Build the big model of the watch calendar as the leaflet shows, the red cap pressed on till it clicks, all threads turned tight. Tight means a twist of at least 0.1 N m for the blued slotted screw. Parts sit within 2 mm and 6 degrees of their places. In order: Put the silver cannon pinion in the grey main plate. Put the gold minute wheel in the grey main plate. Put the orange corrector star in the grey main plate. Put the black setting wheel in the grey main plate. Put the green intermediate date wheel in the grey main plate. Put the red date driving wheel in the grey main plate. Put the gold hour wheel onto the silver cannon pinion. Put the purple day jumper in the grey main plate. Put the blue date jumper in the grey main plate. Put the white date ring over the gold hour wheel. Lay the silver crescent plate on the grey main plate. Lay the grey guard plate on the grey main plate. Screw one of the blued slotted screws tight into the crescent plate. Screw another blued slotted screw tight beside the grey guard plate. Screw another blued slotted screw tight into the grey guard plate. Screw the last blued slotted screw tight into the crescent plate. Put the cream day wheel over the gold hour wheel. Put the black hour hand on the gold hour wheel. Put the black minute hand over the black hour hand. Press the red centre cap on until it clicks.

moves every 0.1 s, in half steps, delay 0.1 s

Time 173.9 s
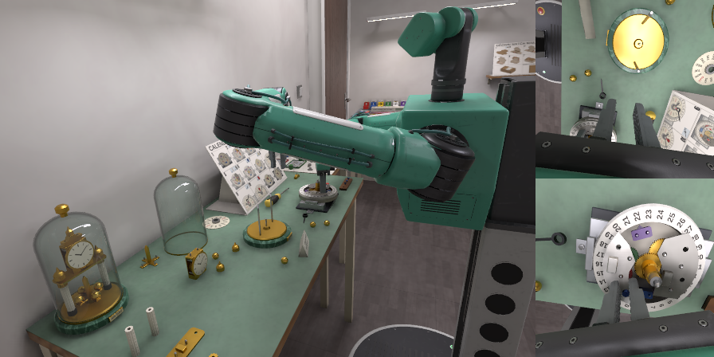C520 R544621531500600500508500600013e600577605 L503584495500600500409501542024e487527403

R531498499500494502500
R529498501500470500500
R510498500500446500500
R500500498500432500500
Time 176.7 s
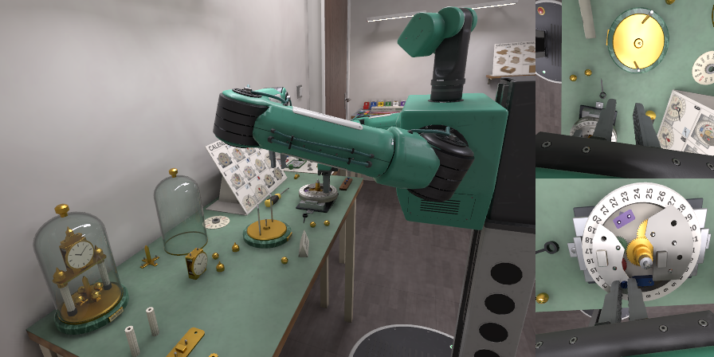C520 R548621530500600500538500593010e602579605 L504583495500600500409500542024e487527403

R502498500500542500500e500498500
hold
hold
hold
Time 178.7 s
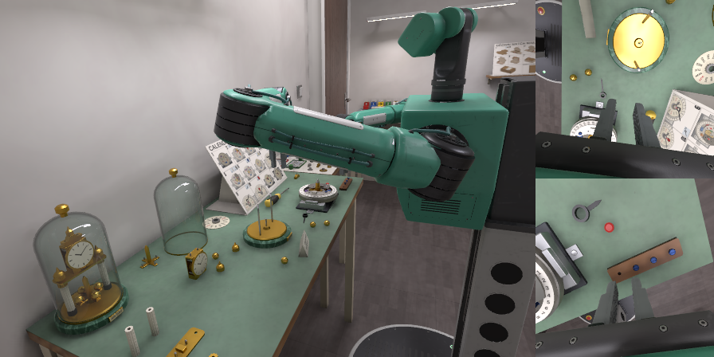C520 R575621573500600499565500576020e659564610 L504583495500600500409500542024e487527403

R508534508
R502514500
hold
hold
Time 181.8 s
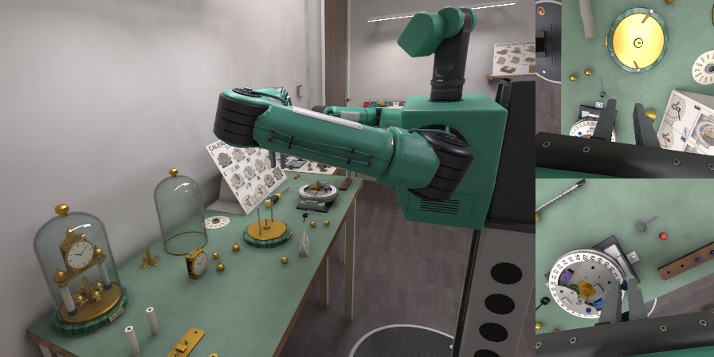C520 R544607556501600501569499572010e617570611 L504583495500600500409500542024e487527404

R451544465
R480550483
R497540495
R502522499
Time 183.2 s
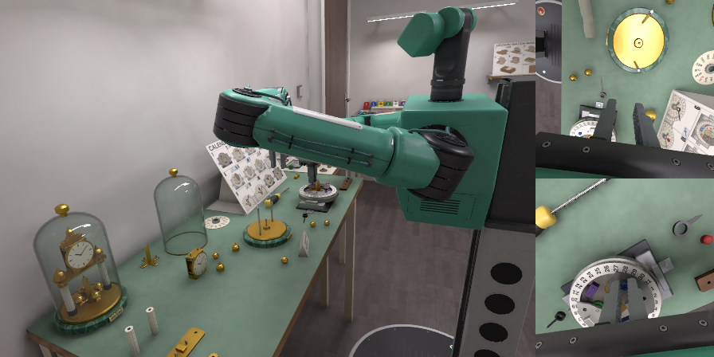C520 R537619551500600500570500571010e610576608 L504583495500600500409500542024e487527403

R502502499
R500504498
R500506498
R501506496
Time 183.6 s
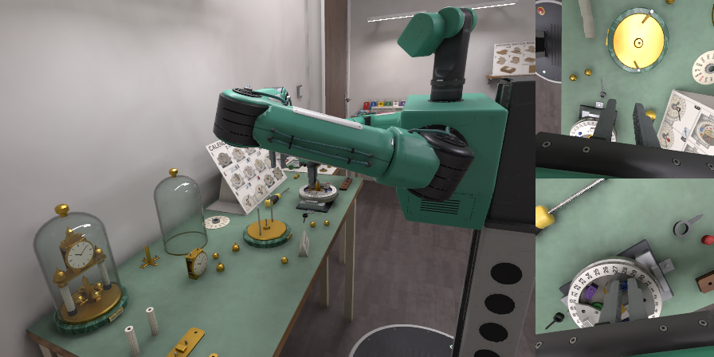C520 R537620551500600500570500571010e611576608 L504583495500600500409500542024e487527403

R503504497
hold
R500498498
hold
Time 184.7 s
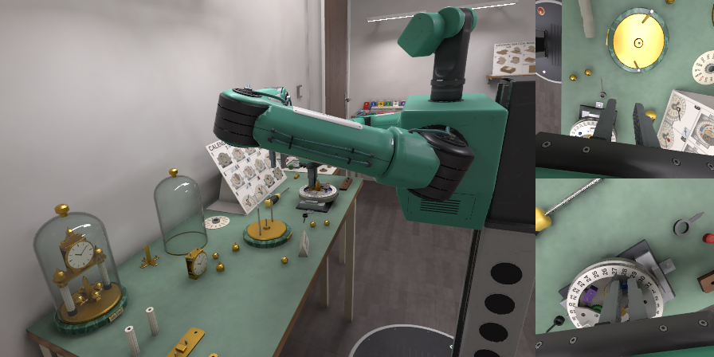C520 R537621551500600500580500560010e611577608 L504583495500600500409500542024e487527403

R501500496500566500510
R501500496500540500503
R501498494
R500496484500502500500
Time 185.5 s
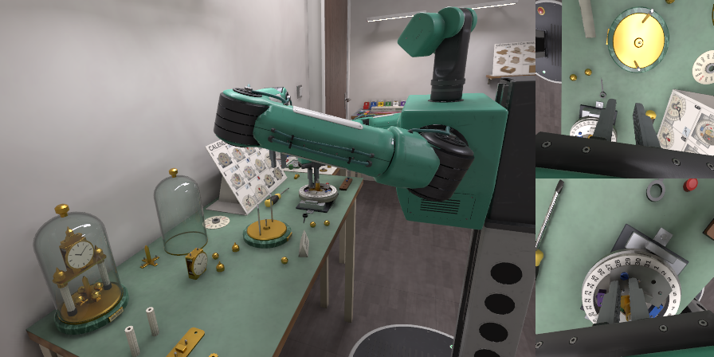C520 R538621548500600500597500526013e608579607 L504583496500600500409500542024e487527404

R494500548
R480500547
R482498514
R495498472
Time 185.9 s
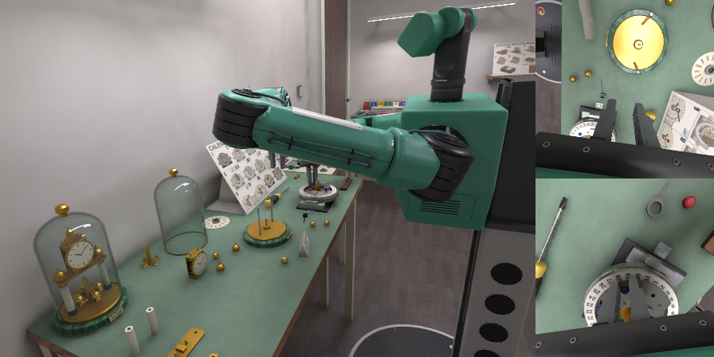C520 R537621554500600499596500527013e612578608 L503583495500600500409500542024e487527403

R509498447
R517496455
R520496486
R508498525
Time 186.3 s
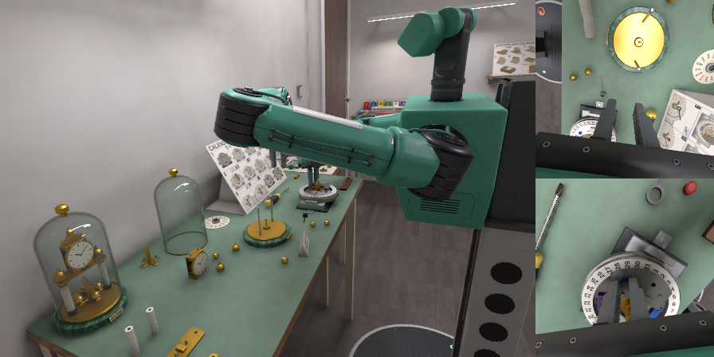C520 R538621548500600500596500526013e609579607 L504583496500600500409500542024e487527404

R494500550
R481500545
R483500512
R495498472
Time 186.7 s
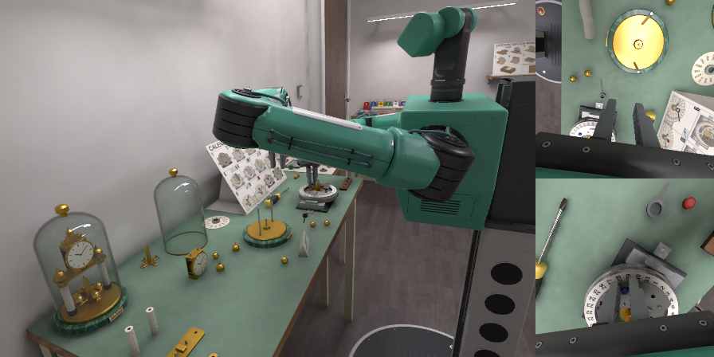C520 R537621554500600499596500527013e612578608 L503583495500600500409500542024e487527403

R507496446
R517496455
R520496486
R511498523
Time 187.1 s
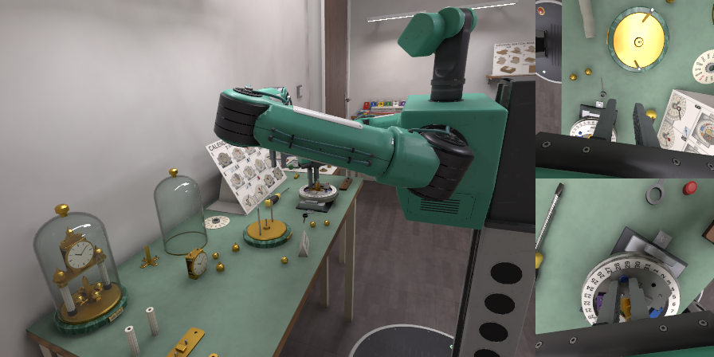C520 R538621548500600500597500526013e609579607 L504583496500600500409500542024e487527404

R495498546
R481500545
R483500512
R495498472
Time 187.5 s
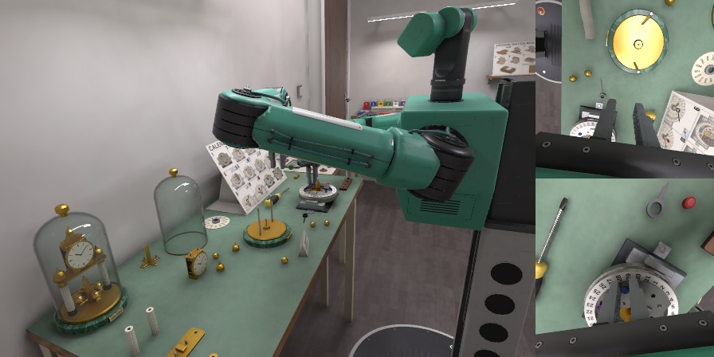C520 R537621554500600499596500527013e612579608 L503583495500600500409500542024e487527403

R507496446e471500493
R517496455
R520496486
R511498523
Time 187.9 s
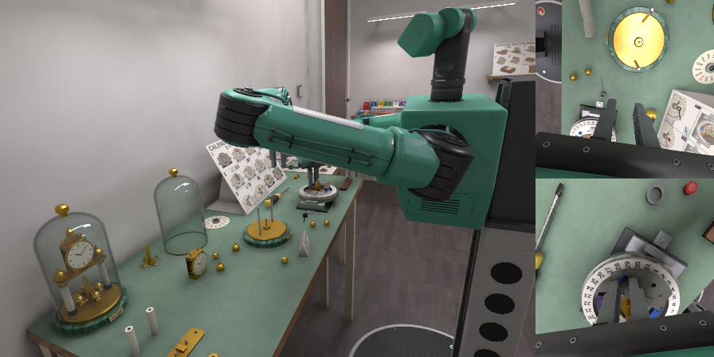C520 R538621548500600501597500526013e609578608 L504583496500600500409500542024e487527404

R495498546
R484500541
R483500510
R493498471
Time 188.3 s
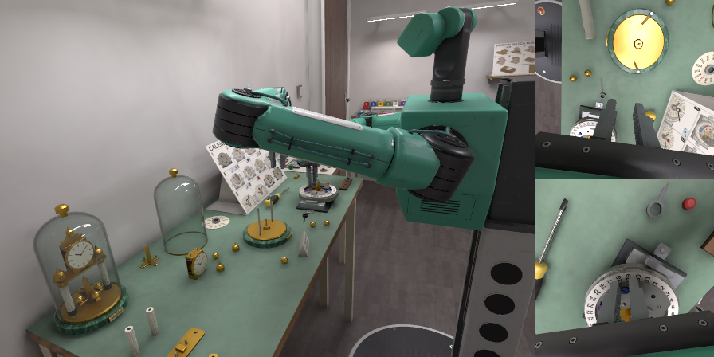C520 R537621554500600499596500527013e612578609 L504583495500600500409500542024e487527403

R507496446
R517496455
R520498486
R510500527
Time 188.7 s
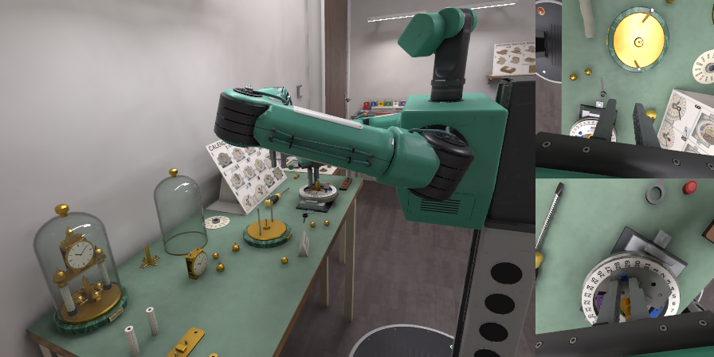C520 R538621548500600500596500526013e609579607 L504583496500600500409500542024e487527404

R494498550
R481498545
R483500512
R496498484
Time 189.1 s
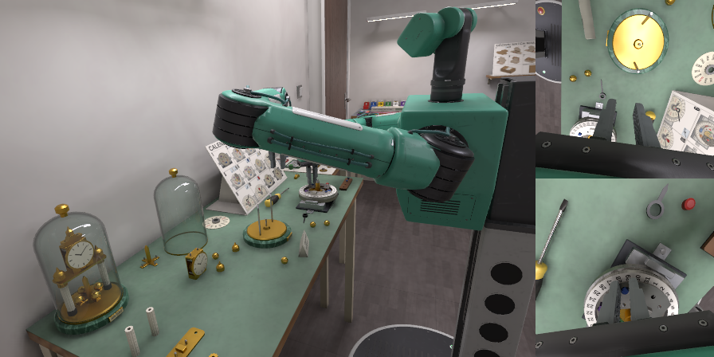C520 R537621554500600499596500527013e612578609 L503583495500600500409500542024e487527403

R511498472
R513498474
hold
hold
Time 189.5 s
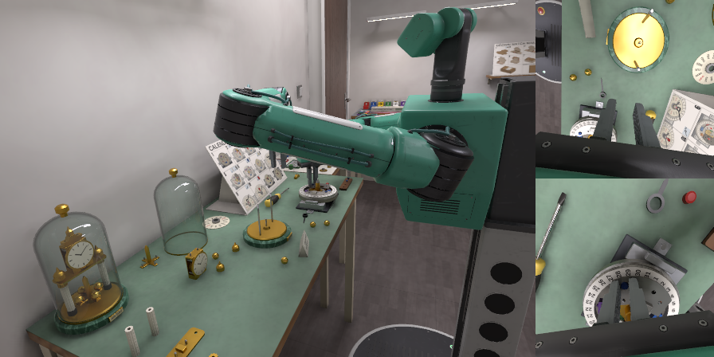C520 R537621551500600500596500527013e611578608 L504583495500600500409500542024e487527403

hold
R500498498
hold
R500496490
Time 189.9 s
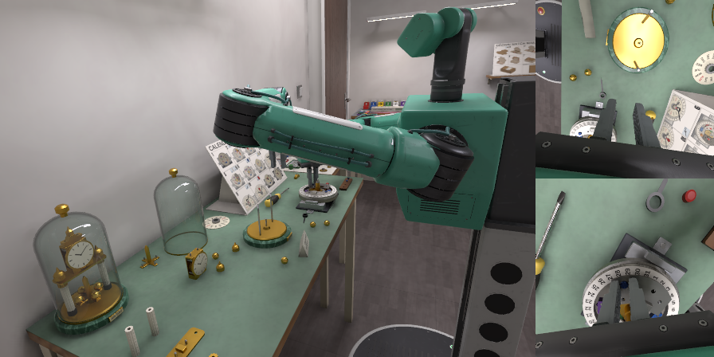C520 R537621551500600500596500526013e611578608 L504583495500600500409500542024e487527403

R498498475
R504498474
R514498487
R513498514
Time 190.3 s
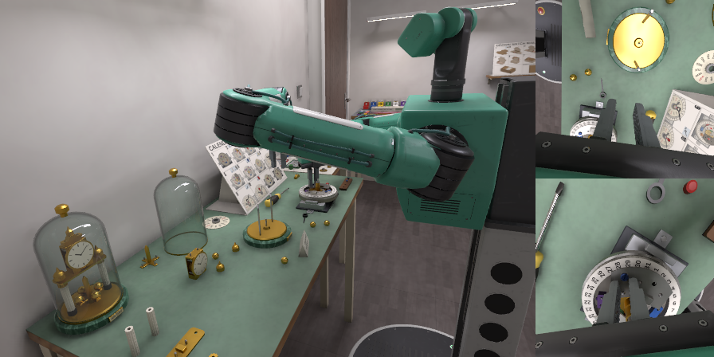C520 R538621548500600500596500526013e608579607 L504583496500600500409500542024e487527404

R502498542
R487498546
R473500543
R473500524
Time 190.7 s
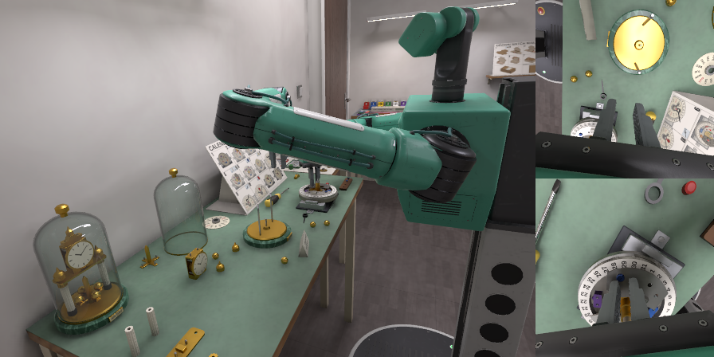C520 R539621549501600497596500529012e612579608 L504583494500600500409500542024e487527403

R499502469
R517502455504500501500
R529502468
R522502503
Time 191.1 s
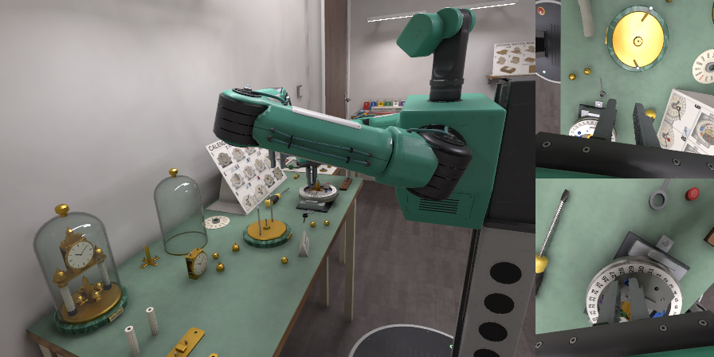C520 R537620550500600500596500526012e609579608 L504584496500600499409501543024e487527404

R502500540
R486498550
R473500543
R478502523
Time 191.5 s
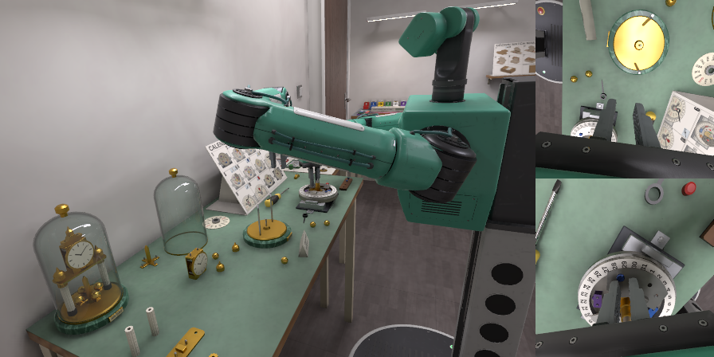C520 R537620552501600499596500527013e612578608 L504583494500600500409500542024e487527403

R502502484
R514502477503484503500
R514502479502456500500
R507504487500438500500
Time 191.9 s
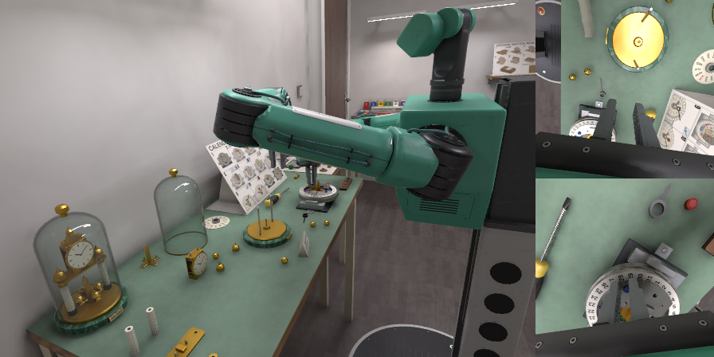C520 R537620553500600500595500531012e611578608 L504583496500600500409501542024e487527404

R501500496500432500500
R500498500500446500500
R500498500500474500500
R500498498500494500487
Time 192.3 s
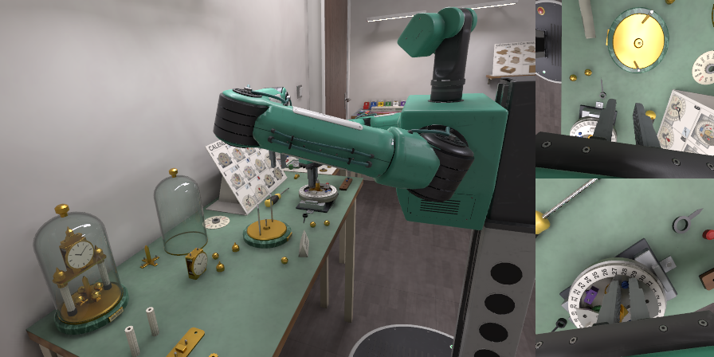C520 R537621551500600500572500569013e610578608 L504583495500600500409500542024e487527403

hold
hold
hold
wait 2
R501496496500516502500
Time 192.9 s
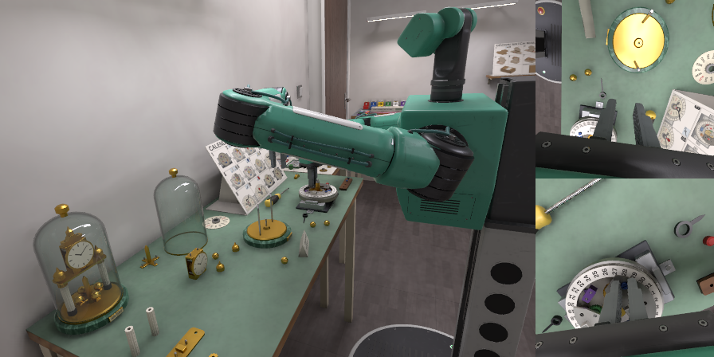C520 R537621552501600500570499571010e610578608 L504583496500600500409500542024e487527403

R501496496500534502500e500498500
R501496496500540500500
R501496496500538500500
R500496498500530500500
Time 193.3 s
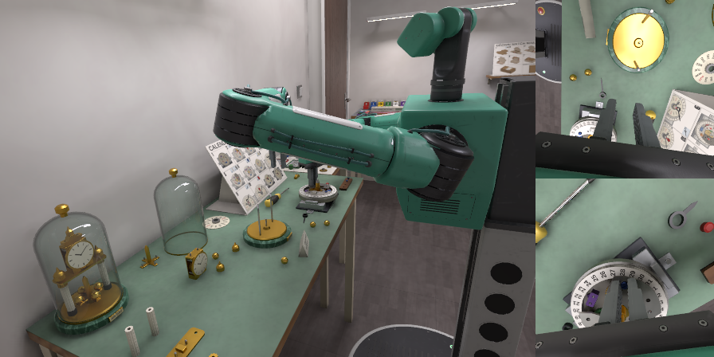C520 R537621551500600500584500554010e610578608 L504583495500600500409500542024e487527403

R500496498500520500500
R500498498500498500500
hold
hold
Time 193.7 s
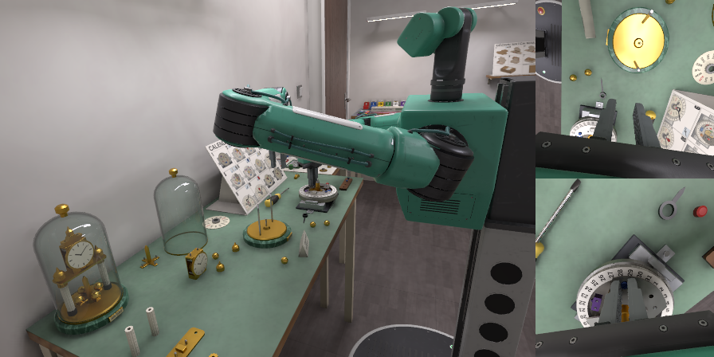C520 R537621551500600500589500546010e610578608 L504583495500600500409500542024e487527403

hold
hold
R502498499502524500500
R502498499502548500500
R502498499500556500500
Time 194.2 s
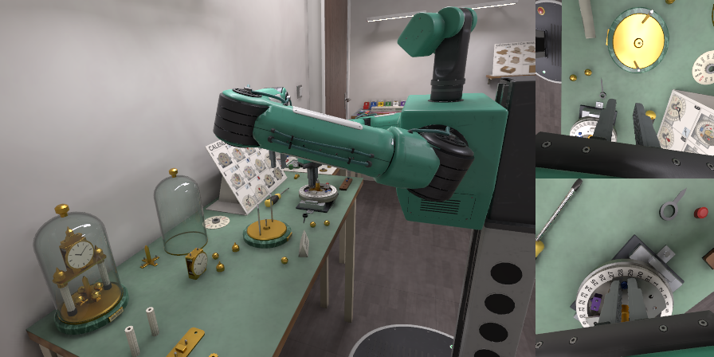C520 R537621551500600500593500537010e610579608 L504583495500600500409500542024e487527403

R502498499500556500500
R502498499500556500500
R502498499500558500500
R504498501502558500500
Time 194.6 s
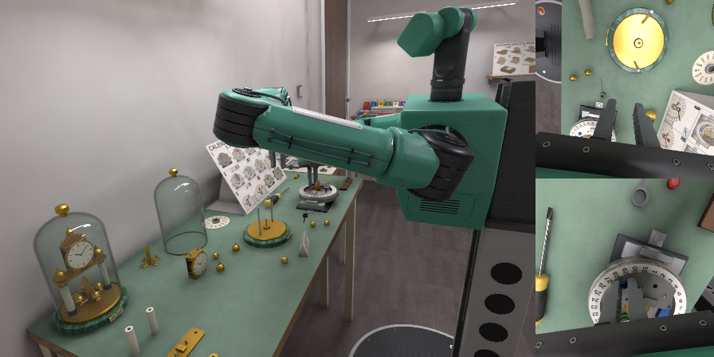C520 R537621551500600500600500501010e611580608 L504583495500600500409500542024e487527403

R504498499502552500500
R504498499500532498500
R504498499500512498500
hold
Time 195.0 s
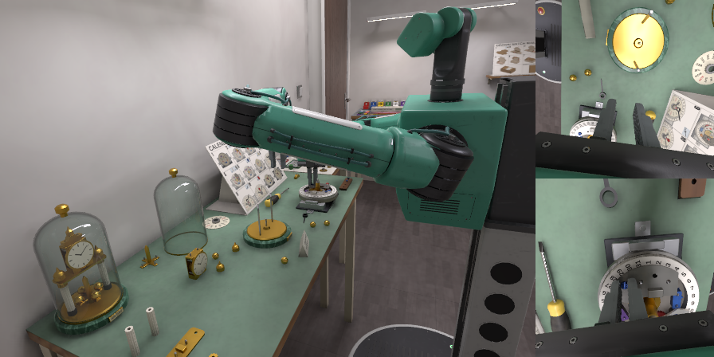C520 R537621551500600500594500466010e611581607 L504583495500600500409500542024e487527403

hold
R502498499500500500500
hold
hold
hold
R500498498
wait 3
R502498499500500500510
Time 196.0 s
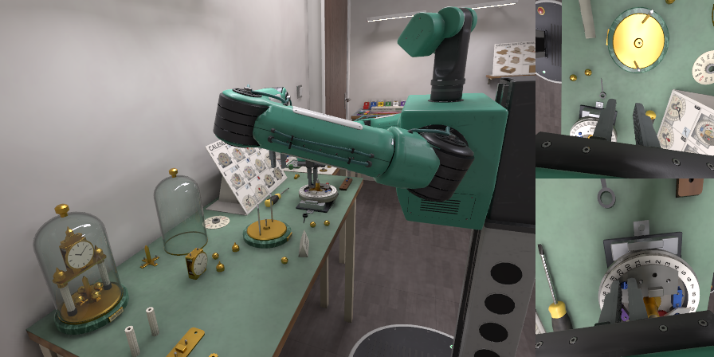C520 R537621551500600500594500465010e611581607 L504583495500600500409500542024e487527403

R502498499500500500503
R500494498
R502478499
R506458500500498500500
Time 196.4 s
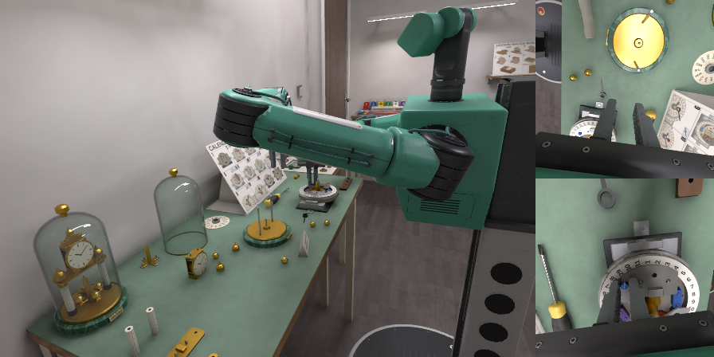C520 R537621552500600500594500465013e611581607 L504583495500600500409500542024e487527403

R520442511500494500500
R537440526500488500507
R563458545500478500500
R585480562500472498500
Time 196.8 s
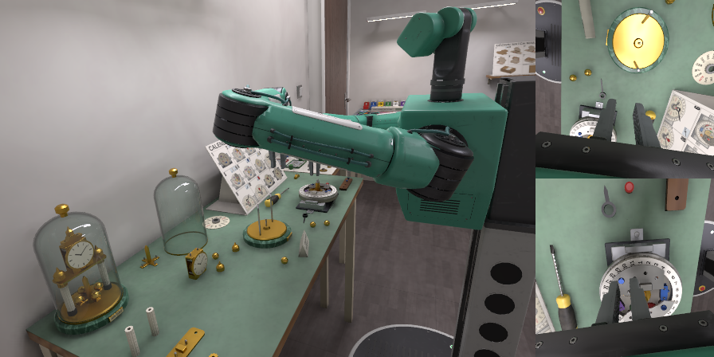C520 R541610554500600500595500469020e614576609 L504583495500600500409500542024e487527403

R596500571500470500500
R598514572500470500500
R594526569500470498500
R587538563500470498500
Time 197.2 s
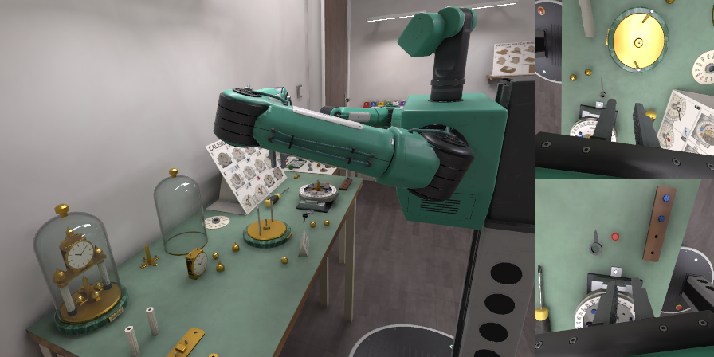C520 R561610569499600500600501491020e643569612 L504583496500600500409500542024e487527403

R575552554500472500500
R560560542502474500500
R537556524502482500500
R517542508500490500500
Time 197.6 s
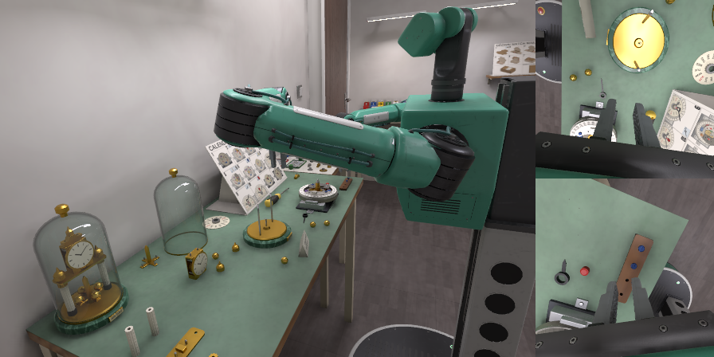C520 R577621582499600500599501512020e667562608 L504583495500600500409500542024e487527403

R504522501
hold
hold
R500498498
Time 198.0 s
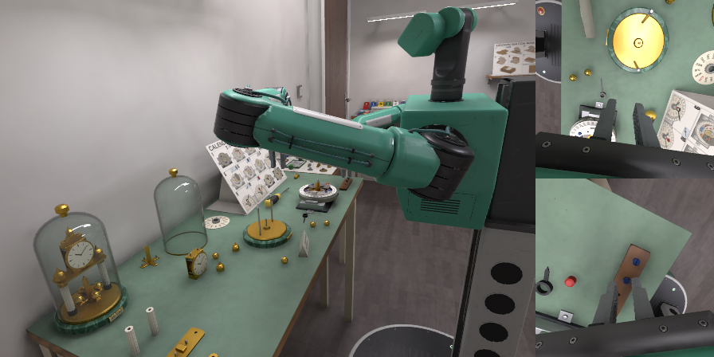C520 R579627583500600500599500517020e669561607 L504583495500600500409500542024e487527403

R504510499
R506522501
R504522501500500498500
R502516499
